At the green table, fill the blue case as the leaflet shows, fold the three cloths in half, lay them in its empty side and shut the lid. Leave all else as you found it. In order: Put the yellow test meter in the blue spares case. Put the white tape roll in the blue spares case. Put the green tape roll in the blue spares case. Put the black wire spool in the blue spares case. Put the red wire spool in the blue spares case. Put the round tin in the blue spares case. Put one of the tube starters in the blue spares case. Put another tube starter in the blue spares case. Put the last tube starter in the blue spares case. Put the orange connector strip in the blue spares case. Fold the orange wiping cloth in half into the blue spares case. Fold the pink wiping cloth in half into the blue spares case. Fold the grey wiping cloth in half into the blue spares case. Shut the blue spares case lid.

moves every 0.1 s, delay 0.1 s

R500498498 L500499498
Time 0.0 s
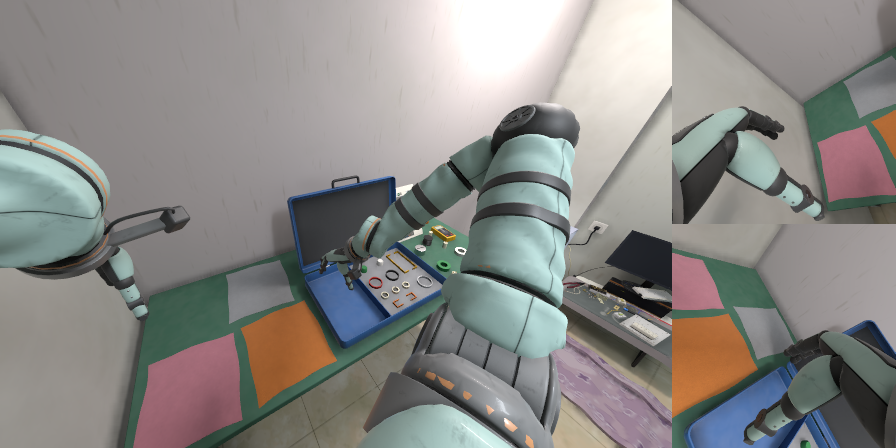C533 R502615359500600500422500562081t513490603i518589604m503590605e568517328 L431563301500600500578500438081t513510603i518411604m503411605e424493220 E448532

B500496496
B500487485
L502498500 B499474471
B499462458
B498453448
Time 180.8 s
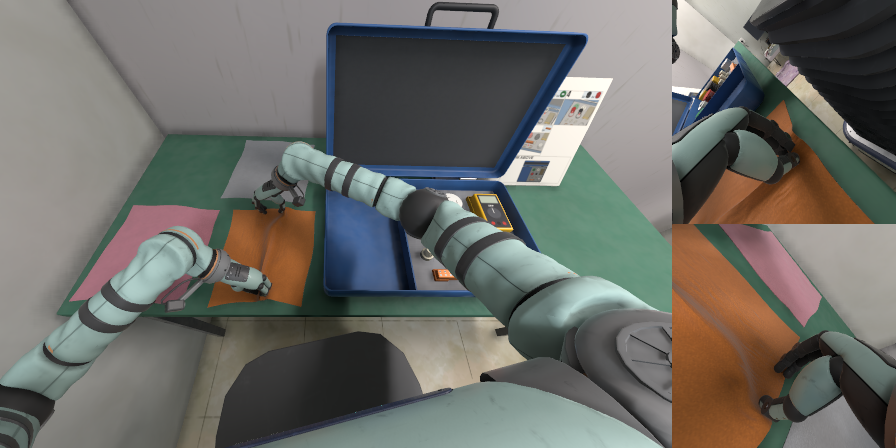C558 R459632342500600500400500501044t514510603i518565605m504567605e544583306 L459633286500600500400500501000t516463602i520450604m507455605e391603233 E488549

Ri500508500
Rm500503500
hold
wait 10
R501499499
R501501499
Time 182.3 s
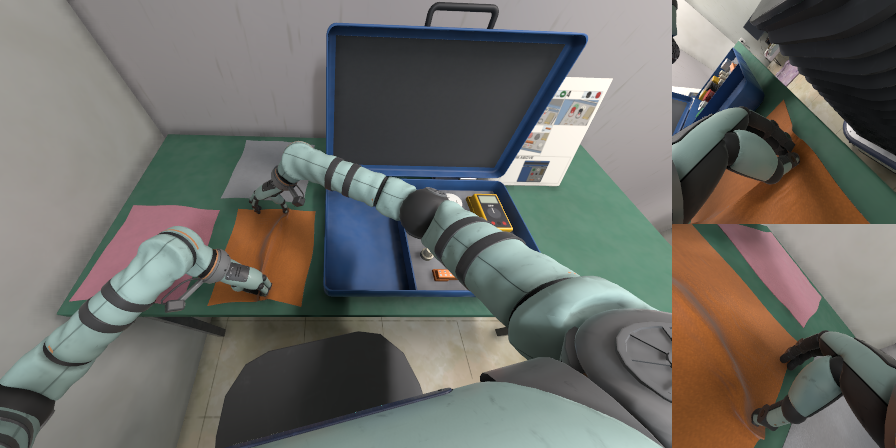C558 R459632342500600500400500501061t513503605i518576605m504576605e544583306 L459634286500600500400500501000t516463602i520450604m507455605e391603233 E488549

R500502499500500499500
R500502499
R498501499
R496500499t499499500
R495500499
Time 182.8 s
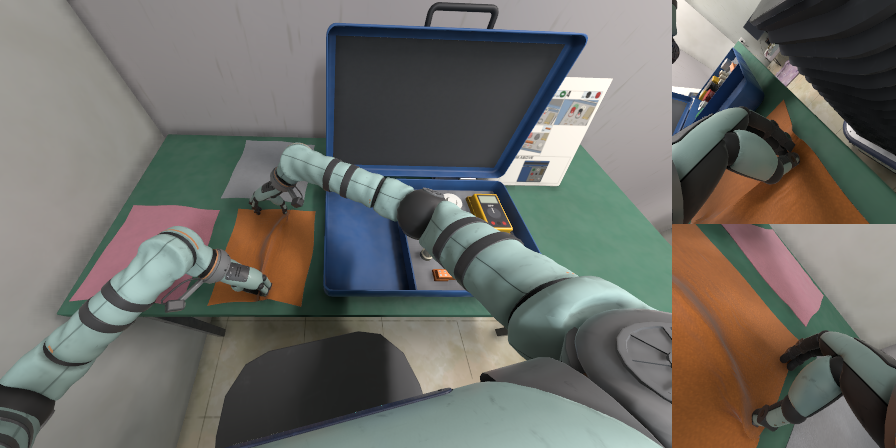C558 R458634343501600500400501501061t513502605i518576605m504575605e542583306 L459634286500600500400500501000t516463602i520450604m507455605e391603233 E488549

R494499499m500503500
R494499499
R494499499t500501500
R494499499m500504501
R494499499
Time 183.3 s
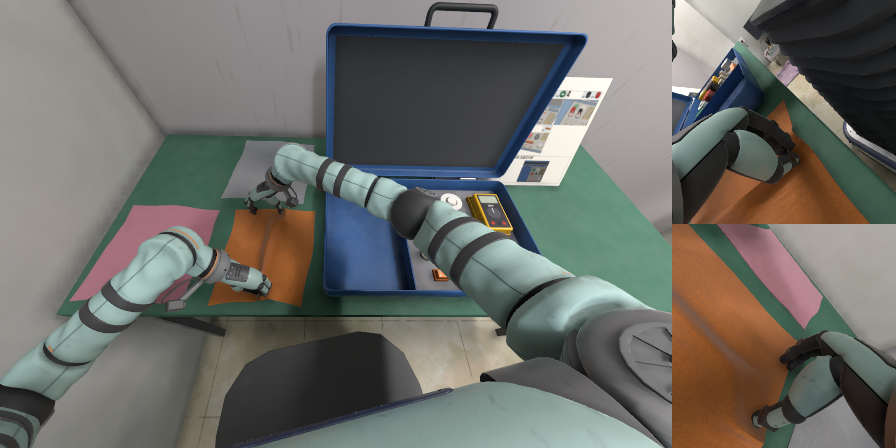C558 R454634343500600500400500501061t512502605i518576606m504575605e538583305 L459634286500600500400500501000t516463602i520450604m507455605e391603233 E488549

R496497499i500502500m500504501
R498494499i500501500m499504500
R502493499
R506494499m500499500
R509497499500500501500m500498500
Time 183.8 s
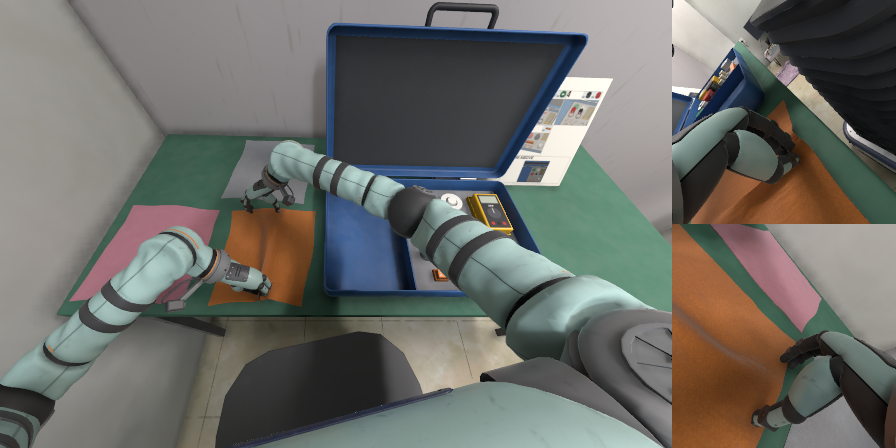C558 R454632342501600500400501501063t512502605i518577606m503579605e539582306 L459633286500600500400500501000t516463602i520450604m507455605e391603233 E488549

R510498499
R509499499
R508499499
hold
R502499499
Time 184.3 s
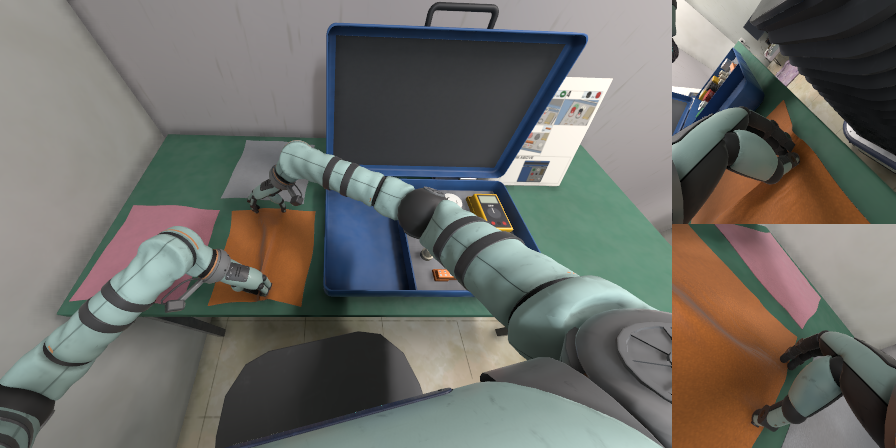C558 R458632342500600500400500501062t512502605i518577606m503577606e543583306 L459634286500600500400500501000t516463602i520450604m507455605e391603233 E488549

hold
hold
R502499497500500501500
R503500495
R503502495499500501500
R502502497
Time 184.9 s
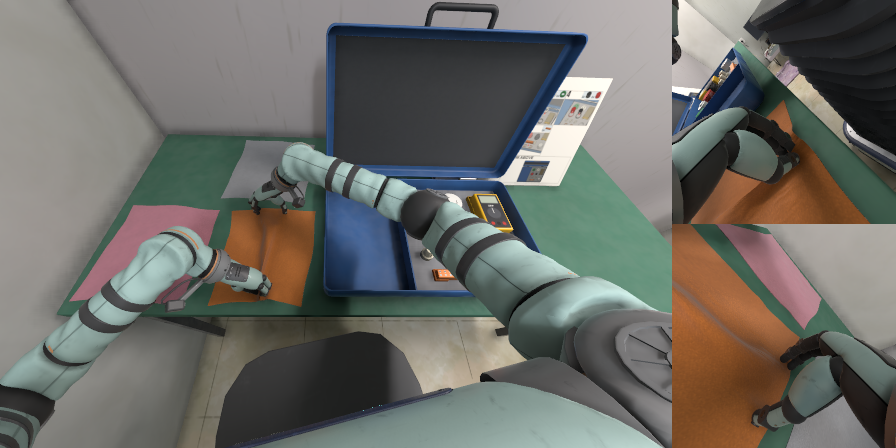C558 R459633341499600499400499501062t512502605i518577606m503577606e545585306 L459634286500600500400500501000t516463602i520450604m507455605e391603233 E488549

R501502498
R501502499
hold
R501500499
Rm501499500
hold
Rt501499500
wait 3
R501502499
hold
R501503499
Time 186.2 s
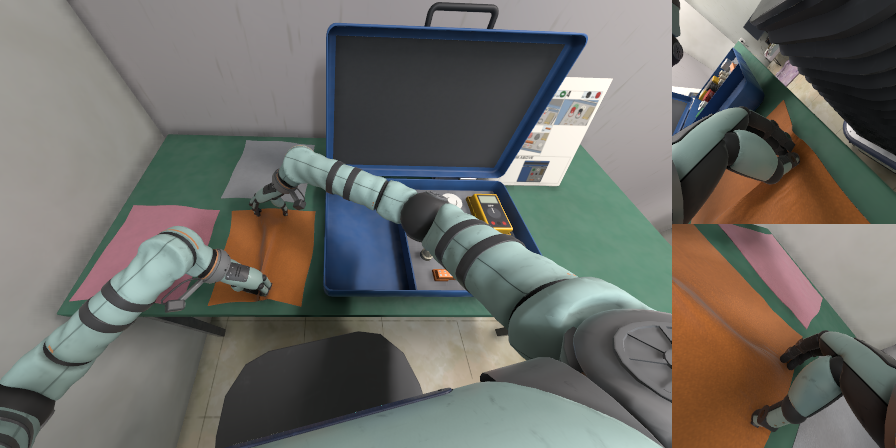C558 R459634341498600499400498501063t513502605i518577606m504576605e545585306 L459634286500600500400500501000t516463602i520450604m507455605e391603233 E488549

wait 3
Rt501501500
hold
hold
Rm500501500
hold
hold
Rt500506500i500496500m500495500
hold
Ri500496500
Rt500502501i500496500
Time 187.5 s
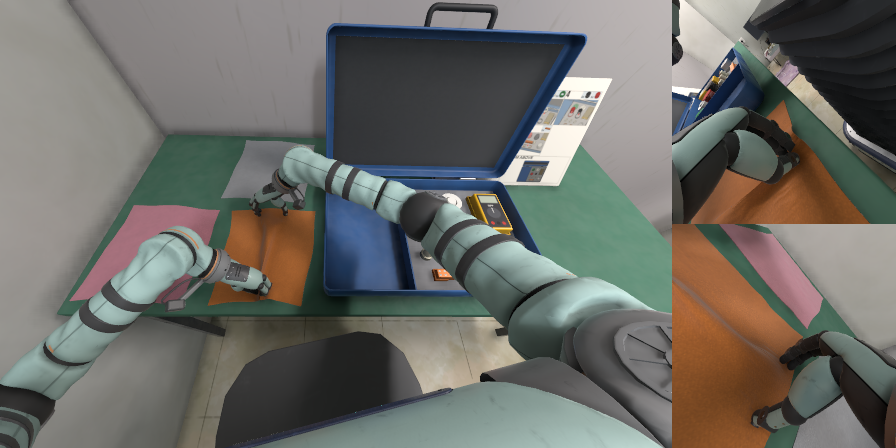C558 R459634341499600499400499501060t512502604i518573605m504576605e544585306 L459634286500600500400500501000t516463602i520450604m507455605e391603234 E488549

R501503499i500496500
Ri500496500m500498501
Rt500501500i500496500m500501500
Rt500499500i500495500
R502503499
Ri500495500
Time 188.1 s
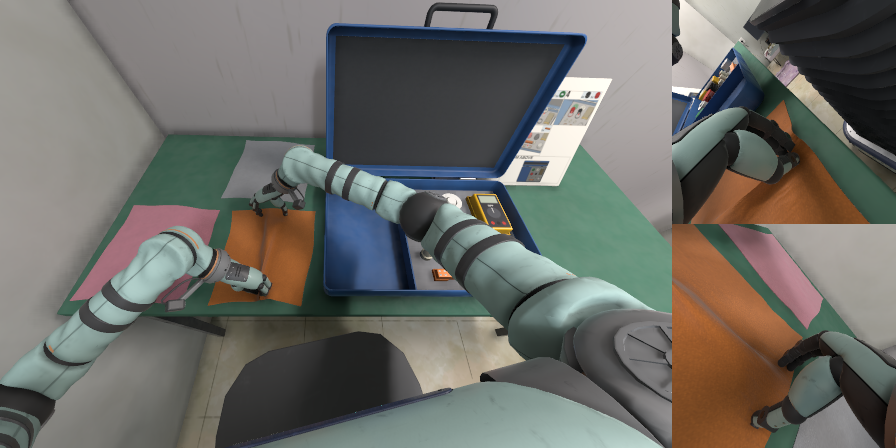C558 R459634341499600499400499501058t512501605i517568606m503575605e544585306 L459634286500600500400500501000t516463602i520450604m507455605e391603234 E488549

hold
hold
Ri500495500
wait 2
Rt501506500i500496499m500498500
Rt501518500i500489498m500494500
Rt502530497i500482496m500490499
Rt502533496i500481496m500488499
Rt502533494i500487496m500489498 Li497515494
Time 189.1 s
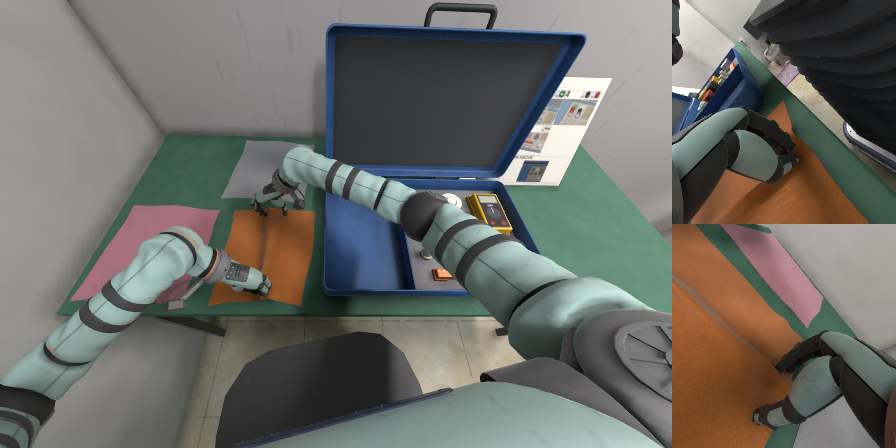C558 R459634341499600499400499501036t512510605i517552603m504566604e544585306 L458634286500600500400500501000t516463602i520450604m507455605e390603234 E488549

Rt503531492i500489497m500489498
R498502499t503525491i500490497m500489498 Lm497511495
Rt502515494i499491498m500489499
Rt501509497i499490498m500490499 Lt501481490
R502501499t501510497i499489497m500491499 Lt501480490i500516494m502511495
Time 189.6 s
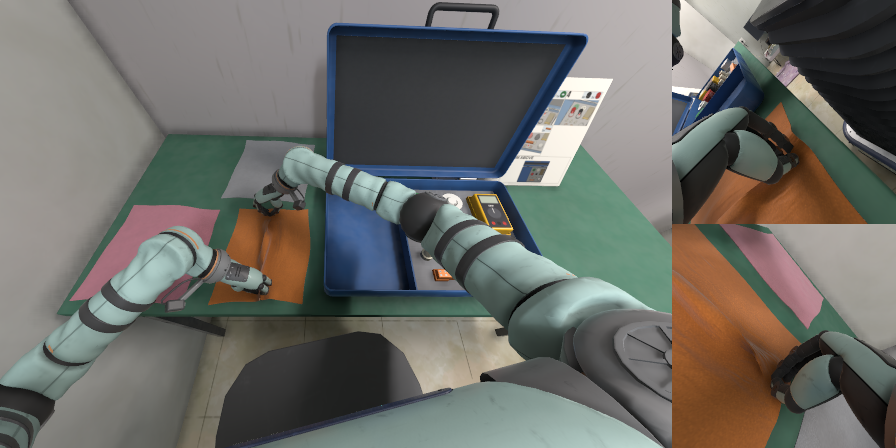C558 R459634341498600499400498501000t513536599i517543602m503553603e545585306 L459634286500600500400500501000t515463602i517450604m501456605e391603233 E488549

R502502499t502511496i500488496m500493499 Li500516493
R502503500t502514494i499486494m500494499 Lm502511494
Rt503515493i500485494m500494499 Lt501479489m500512494
Rt504516493i500485494 Li500517493
R501499499500500500500t501495504i500507502m500503503 L501499500
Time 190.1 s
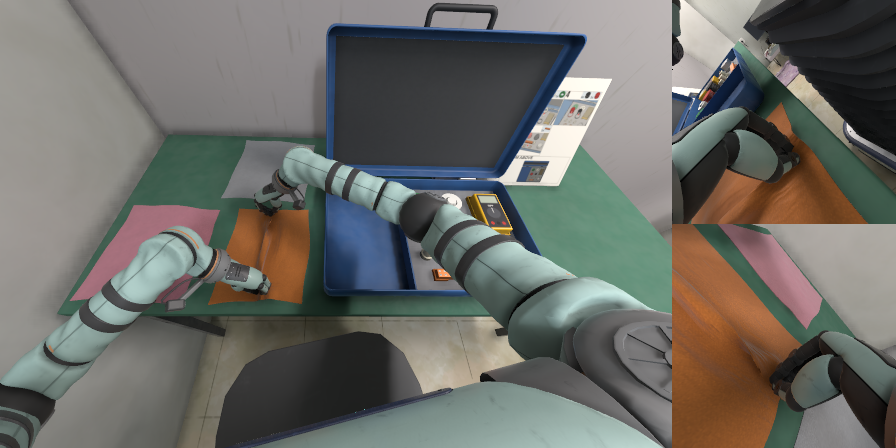C558 R458634341498600499400498501000t511537600i518540603m503544602e544585306 L459634286500600500400500501000t516463602i517450605m506457606e391603234 E488549

Rt501496505i500508502m500501504
Rm500500503
Rt501502502m500498502
Rt501505500m500496501
R501499499t501506499m500496500
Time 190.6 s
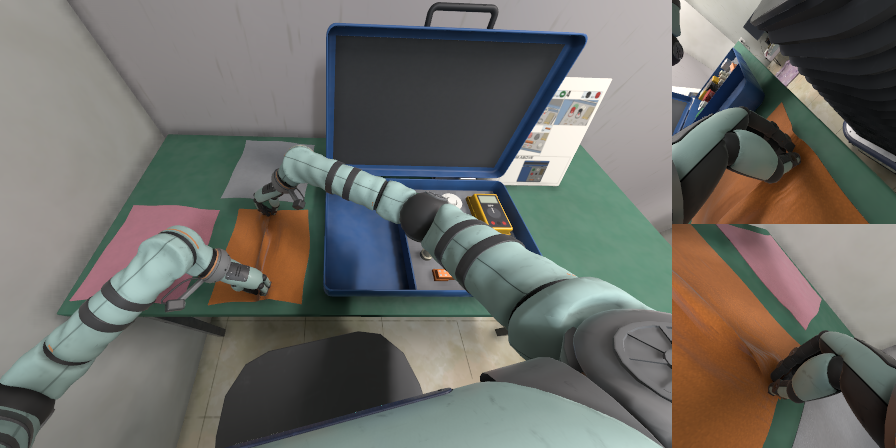C558 R458633341498600499400498501000t512534605i517547605m503543605e545585306 L459633286500600500400500501000t517463602i519451605m505457606e391603234 E488549

Rt501507499m500498500
Rt502514495i500492497m501496497
Rt503523489i499485494m501493496
R501498499t504530484i499479491m501489494
Rt504527485i498480491
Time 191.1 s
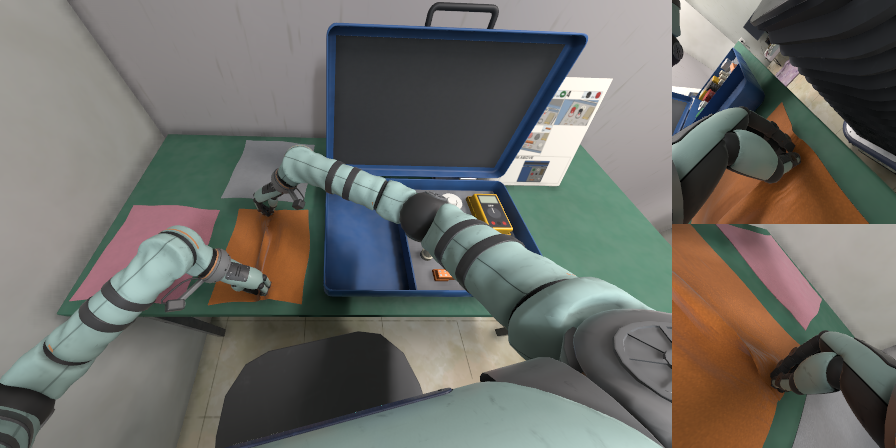C558 R458633341498600499400498501000t512543603i517547605m504541604e545585306 L459633286500600500400500501000t517463602i519451605m505457606e391603234 E488549

hold
hold
R501501499
R502503499500500499500t503515492i498489494m500498498
R502502499t501491501i499506500m500515502
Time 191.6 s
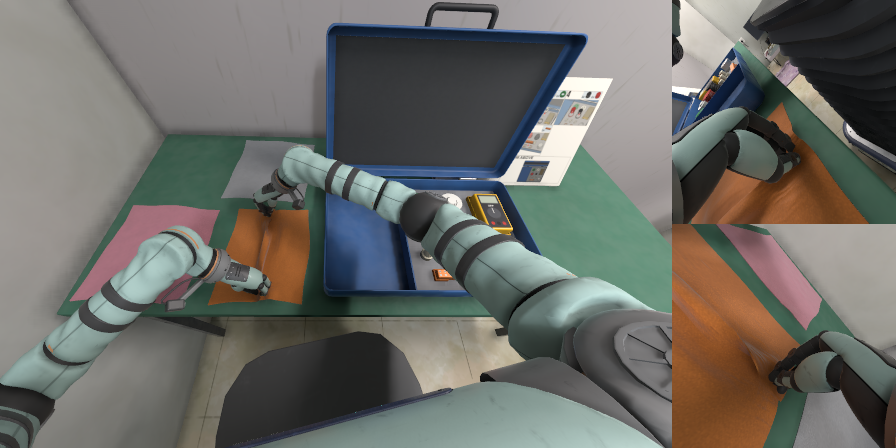C558 R458634341498600499400498501000t512545603i519544605m503540604e544585306 L459633286500600500400500501000t517463602i519451605m505457606e391603234 E488549

R502502499501500499500t501473503i499522501m499525503
Rt501466502i499524501m499527502
R501502499t501467501i499524500m500524500
Rt500471498i499518498m501520498
Rt500475497i499512498m502515498
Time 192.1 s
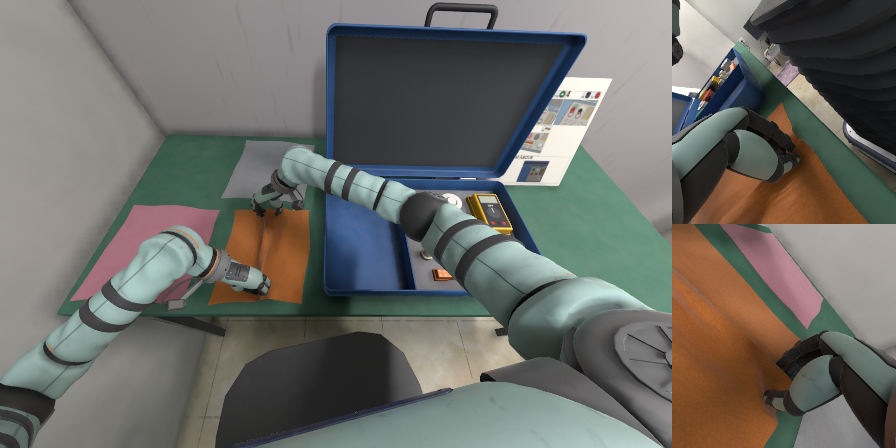C558 R458634341499600500400499501040t513518604i518571605m503570604e544585306 L459633286500600500400500501000t517463602i519451605m505457606e391603234 E488549

Rt500478498i499504500
Rt500490500i500497501m500501501
Rt500511501i500489501m499494501
Rt501525499i500483500m499489501
Rt502535494i500478497m500486499
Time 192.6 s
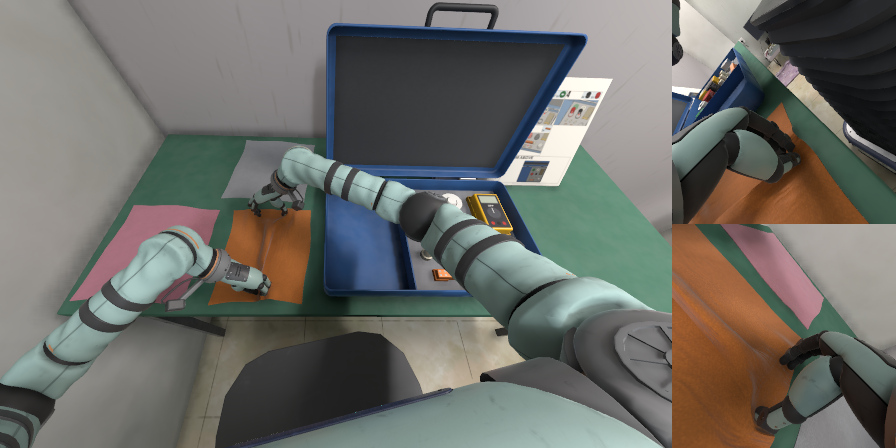C558 R459634341499600500400499501049t513509604i517568605m504573604e544585306 L459633286500600500400500501000t517463602i519451605m505457606e391603234 E488549

Rm500490499
Rt502518495i500490498m500492499
Rt499481504i501511502m500499501
Rt498472506i501517503m500504502
Rm500506502
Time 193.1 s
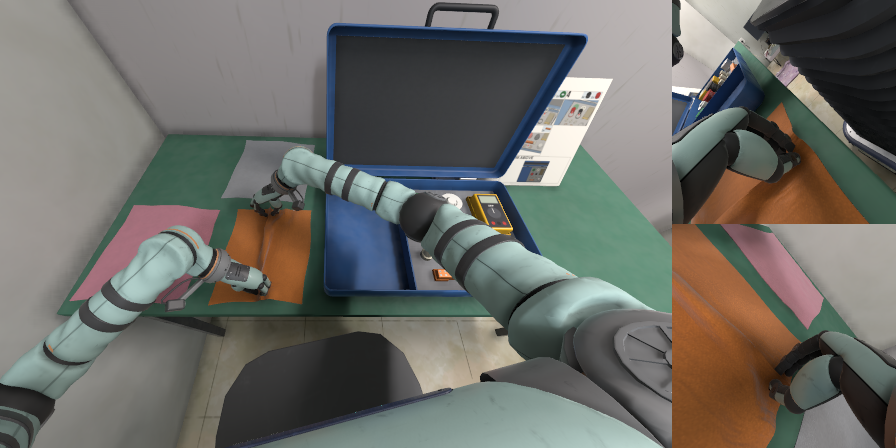C558 R458634341499600500400499501027t514523603i518560604m504566604e545585306 L459633286500600500400500501000t517463602i519451605m505457606e391603234 E488549

Rt499485501i500512501m500506502
Rt499487500i500508500m500506501
Rt500487500i500502500
Rt500488500m500506501
Ri500498500m500507501
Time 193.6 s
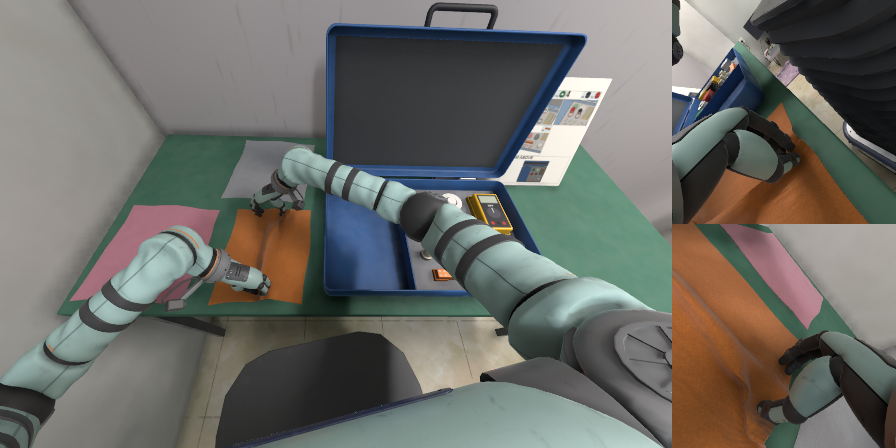C558 R458634341499600500400499501048t513509604i518571605m504568605e544585306 L459633286500600500400500501000t517463602i519451605m505457606e391603234 E488549

hold
Rm499507501
Rt500495500
hold
R499502500t500496500
R497502500t500497501
R495502499
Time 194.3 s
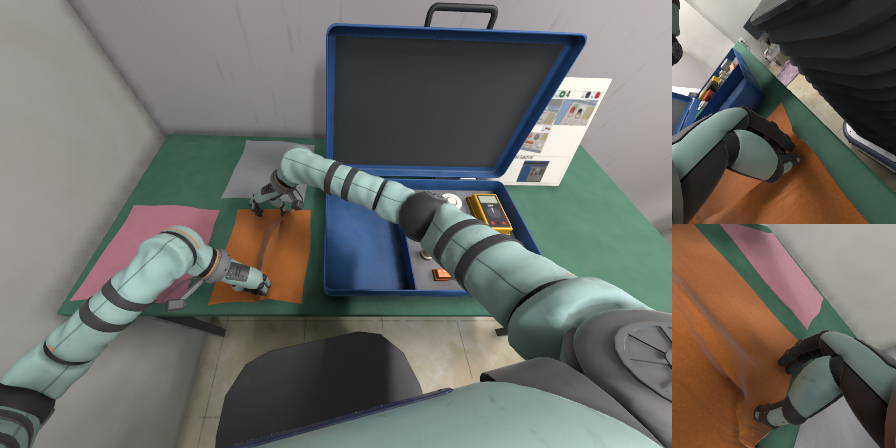C558 R458634341499600500400499501052t513505604i518569605m503569605e543585306 L459633286500600500400500501000t517463602i519451605m505457606e391603234 E488549

R494502499t499500500
R493502499t500503500
R493502499t500506500m500507502
R492502499t500507501
R492502499t500508500
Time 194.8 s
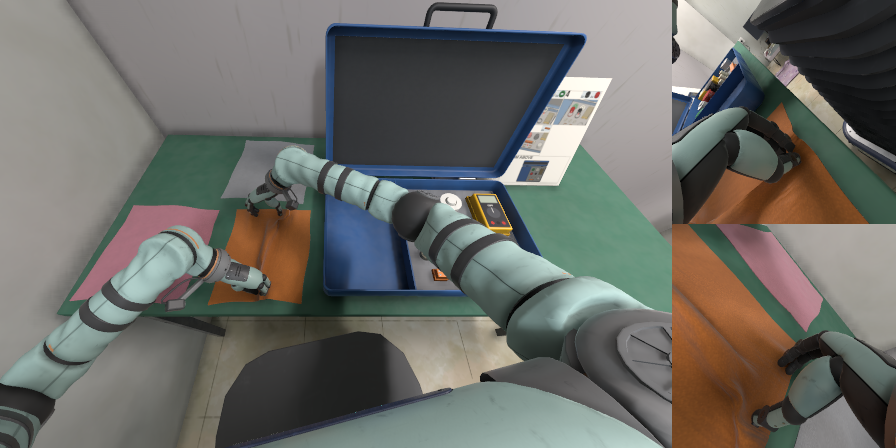C558 R454634341499600500400499501053t513502604i518569605m503567605e539584305 L459633286500600500400500501000t517464602i519451605m505457606e390603234 E488549

R492502499t500509500m500509502
R492502499t500510500m501510502
R492502498t500510500
R493501499t500509500m500511501
R495499499t500508500m500511501
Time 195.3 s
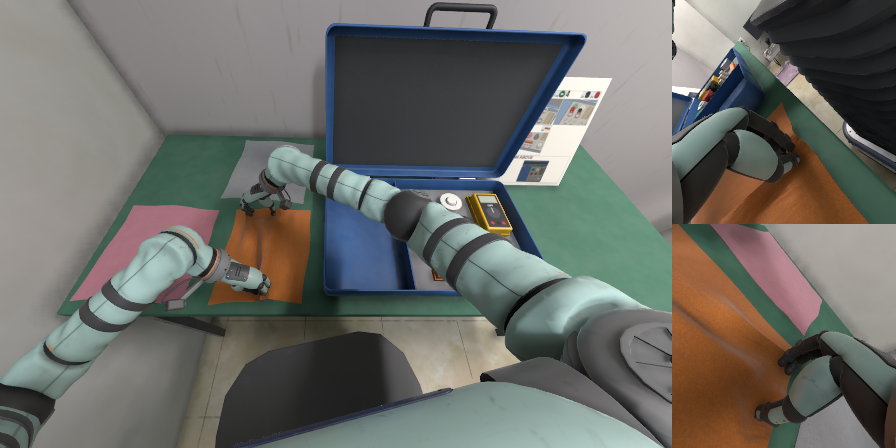C558 R451634341499600500400499501047t512510605i518569605m504569606e535583305 L459633286500600500400500501000t517463602i519451605m505457606e390603234 E488549

R497497498
R499494498
R500494499t500497500m500502500
R501496499t500495500m500494499
Rm500492499
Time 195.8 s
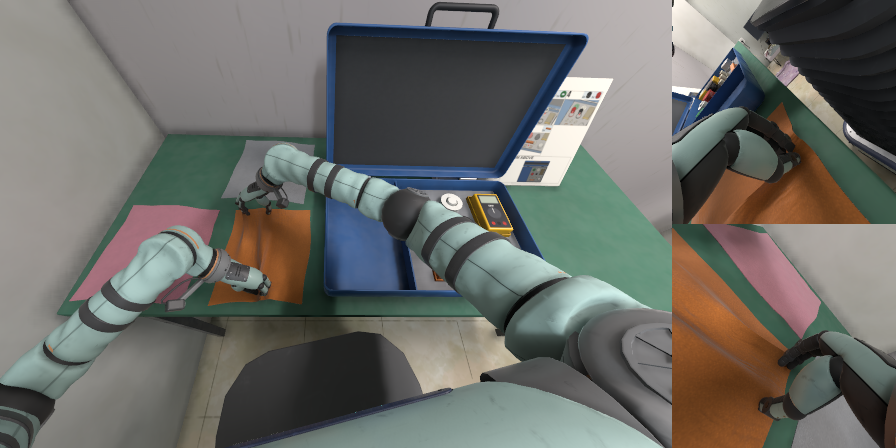C558 R450632341499600500400499501048t512512605i518569605m504577606e535582305 L459633286500600500400500501000t517463602i519451605m505457606e391603234 E488549

hold
hold
hold
R503498499t500501500i500498500m500497500
R506497499t501504500i500497500m500499500
R507497499500499500500t500501500i500498500m500498500
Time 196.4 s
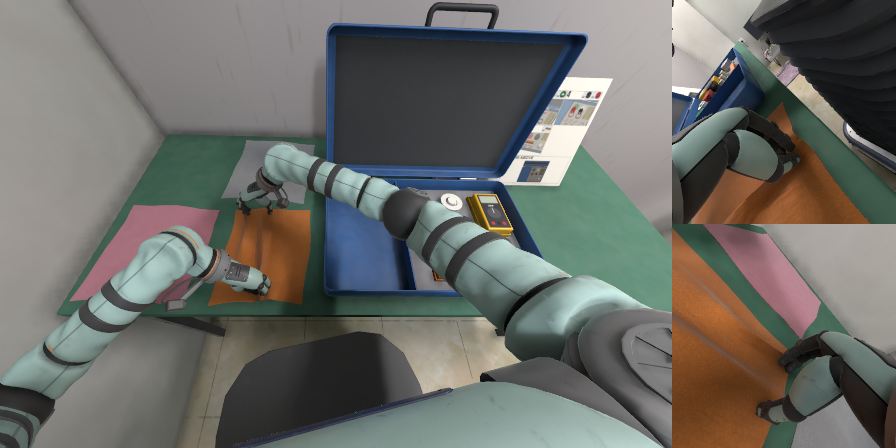C558 R451632341499600500400499501046t512510605i518569605m504569605e537582305 L459633286500600500400500501000t517463602i519451605m505457606e391603234 E488549

R508498499t501505500i500497500m500498500
R508498499t500499500i500501500m500499500
R507498499i500501500
R504500499i500501500
R502502500
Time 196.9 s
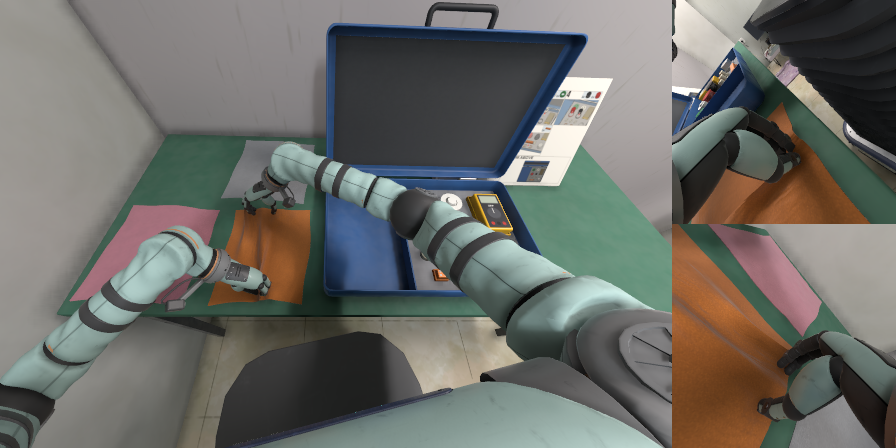C558 R454632341499600500400499500043t513512605i518568605m504568605e540583305 L459633286500600500400500501000t517463602i519451605m505457606e391603233 E488549

R501502499
R501502499
R501502499
R501501499
hold
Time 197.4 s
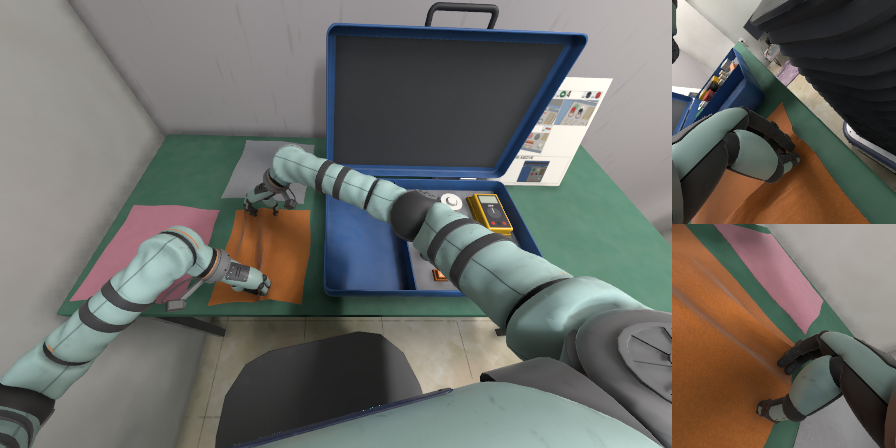C558 R454633341499600500400499500044t513511605i518568605m504568605e539584305 L459633286500600500400500501000t517463602i519451605m505457606e391603234 E488549

hold
R501500499
R501501499m499500500
R501502499
hold
Rt501500500
R501502500
Rm500501500
R501503500
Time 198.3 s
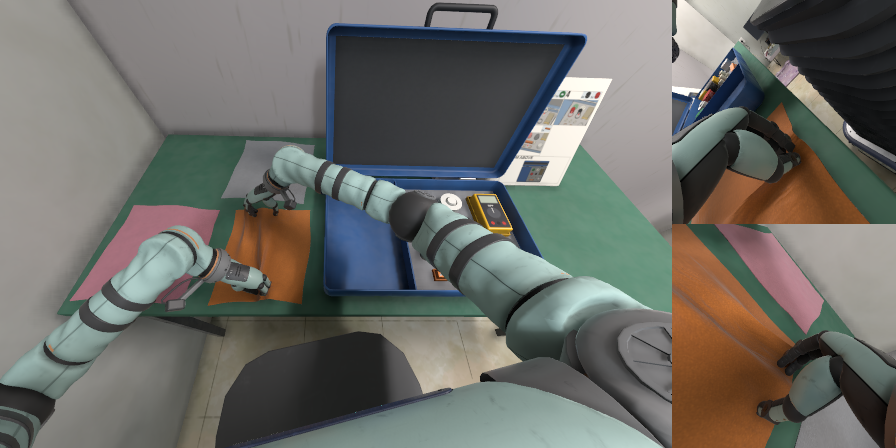C558 R454634341499600500400499500044t512510604i518567605m503567605e539584305 L459633286500600500400500501000t517463602i519451605m505457606e391603234 E488549

hold
Rt501501500
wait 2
Rt501506500i500494500m500495501
Rt500511500i500489500m500489500
R502502499t500512500i500488500m500488500
Rt500503500i500499500m500498500
Rt501508499i500498499m500497499
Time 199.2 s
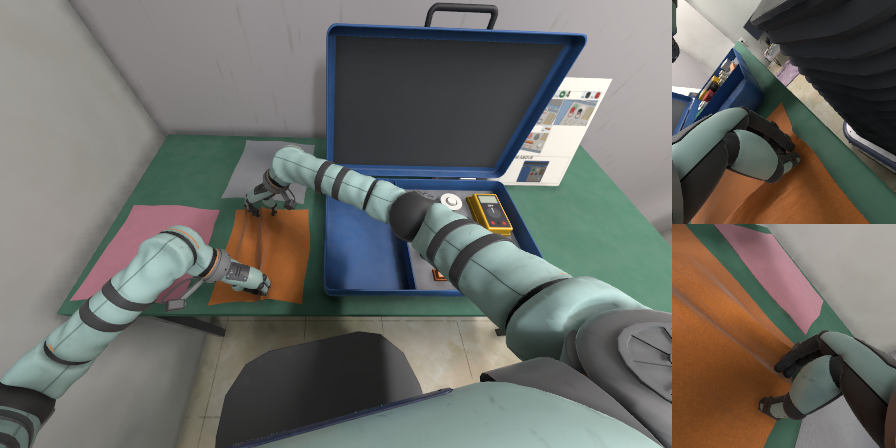C558 R454634341499600500400499500031t512515605i518558605m503561606e539584305 L459633286500600500400500501000t517463602i519451605m505457606e391603234 E488549

Rt501512498i499496499m500496499
hold
hold
Rt501511498i500497499
R499503499500500500500m500498499
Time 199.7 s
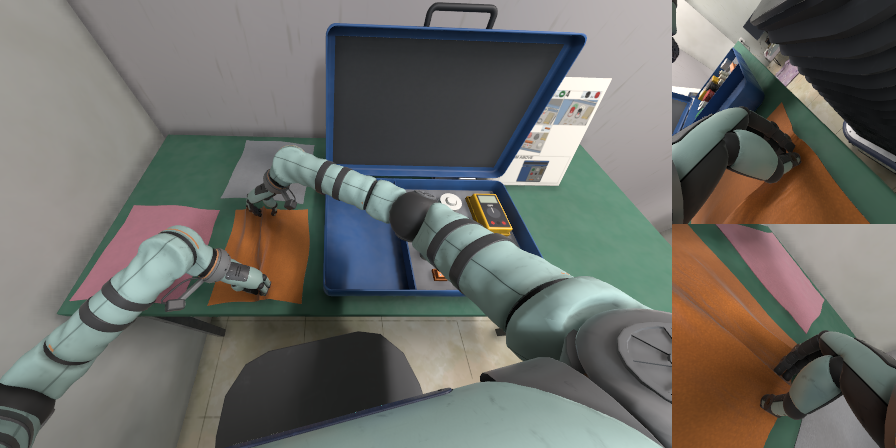C558 R454634341500600500400500500025t512518604i517554604m503558605e539584305 L459633286500600500400500501000t517464602i519451605m505457606e390603234 E488549

Rt501511498
R499502499m500498500
hold
Ri500499500
R499502499t501511498
hold
Ri500499500
Rm500499500
hold
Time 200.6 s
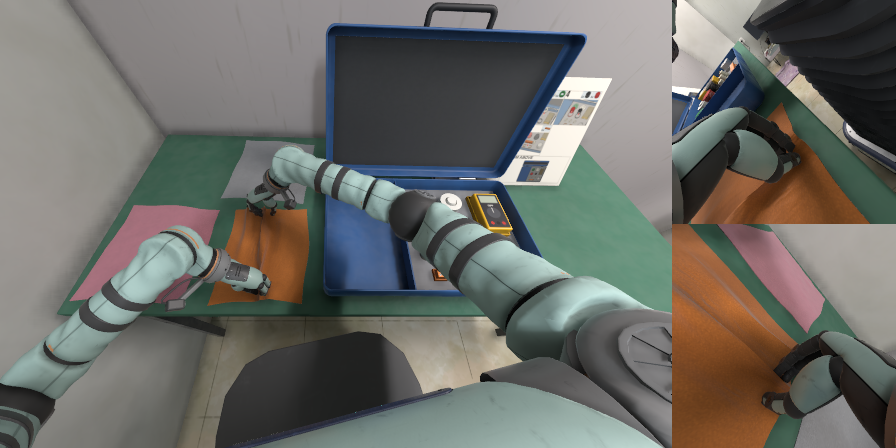C558 R454634341500600500400500500020t513521604i517551604m503555604e539584305 L459633286500600500400500501000t517463602i519451605m505457606e391603234 E488549

R499501499i500499500
R499500499499501501500t501510498m500499500
R498499499499501502500i500499500
R498498499i500498500m500499500
R498498499t500503500m500499500
Rt500502500i500498500
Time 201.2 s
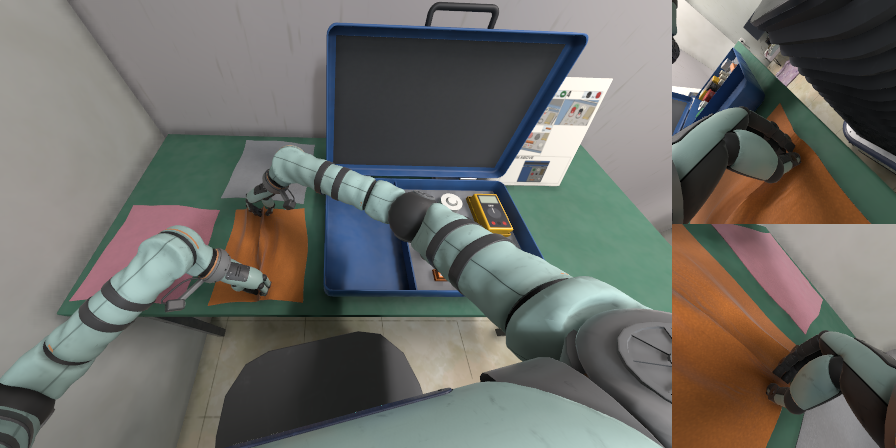C558 R453634341499600499400499501008t514530602i517549604m503553604e538584305 L459633286500600500400500501000t517463602i519451605m505457606e391603234 E488549

Rt499494502i500505501m500502501
Rt499493502
hold
Rm500501501
Rt500497501 L501499499
Rt500502501i500498501m500497501
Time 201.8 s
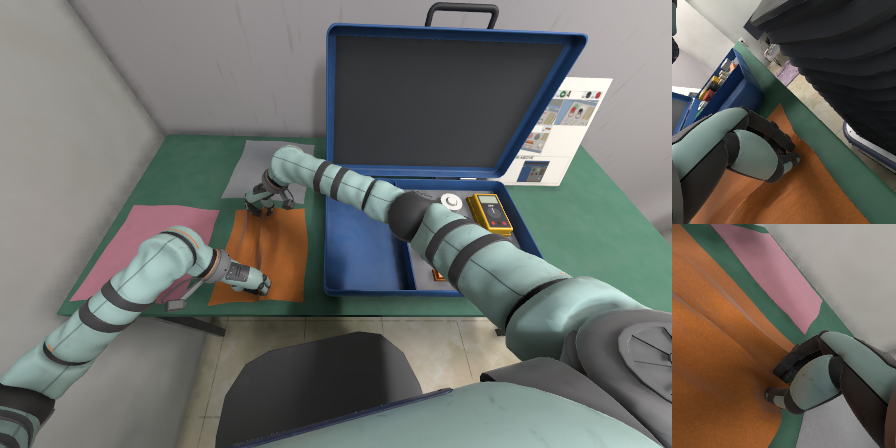C558 R453634341499600499400499501016t513526604i517554605m503554605e538584305 L459633286500600500400500501000t517463602i519451605m505457606e391603234 E488549

Rt500503501i500497501m500496501
Rt500504500i500496500m500495500
Rt500506500i500494500m500494500
Rt500506500i500494500m500493499
Rt500505500i500494500m500498499
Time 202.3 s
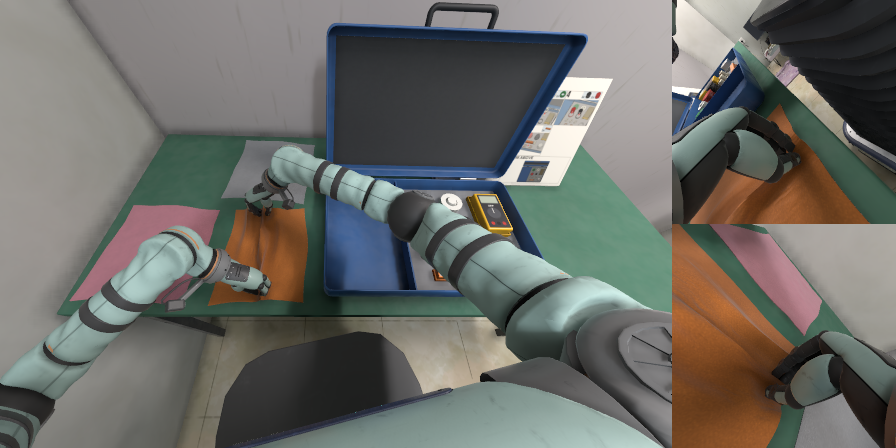C558 R453633341499600499400499501006t513531605i517548606m503550606e538584305 L459633286500600500400500501000t517463602i519451605m505457606e391603234 E488549

R502500499t500506500i500493500
Rt500507499i500494499
Rt500507499i500493498
Rt500508499i500496499
Rt500511496i499492497m500497499
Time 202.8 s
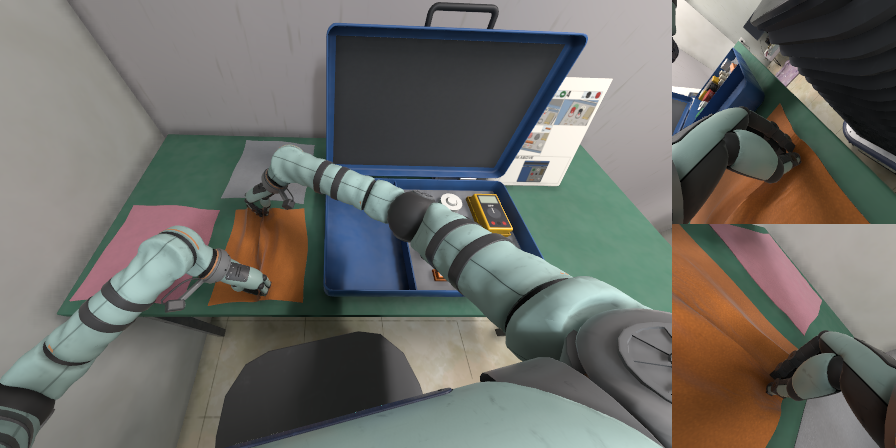C558 R453633341499600499400499501002t513533606i518546606m503549605e538584305 L459633286500600500400500501000t517463602i519451605m505457606e391603234 E488549

Rt501518493i499487495m500495498
Rt501522492i498483494m500493498
hold
hold
Rt502522491m501495498
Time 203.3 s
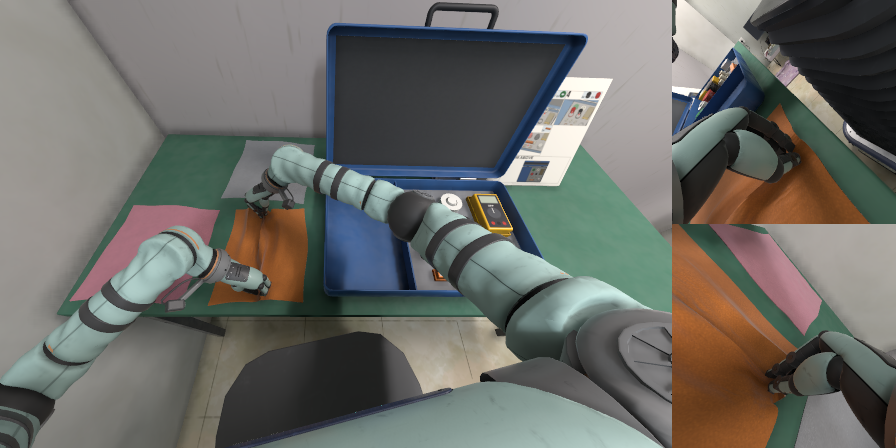C558 R453633341499600499400499501000t511535606i523540605m503545604e538584305 L459633286500600500400500501000t517464602i519451605m505457606e391603234 E488549

hold
hold
R501499499t503522492 L500497500
R502497499 L500496500
R502495499 L500494499m499512493
R503492499m500494498 L500492499
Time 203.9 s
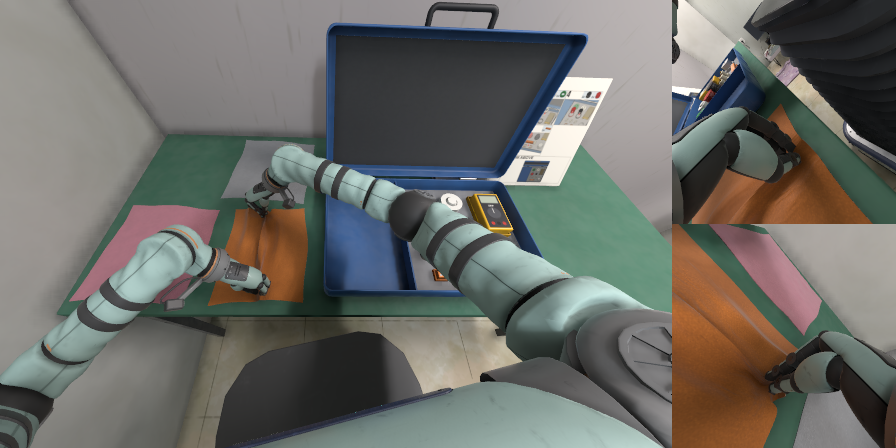C558 R453633341499600499400499501000t511536605i522540605m504546605e539583305 L459632285500600500400500501000t517464602i519451605m505457606e390602234 E488549

R504489499 L501490499
R504489500 L501490499
R504490500500500499500t504522492m500493497 L500490499
R503490499 L500490499
R503489499 L500490500
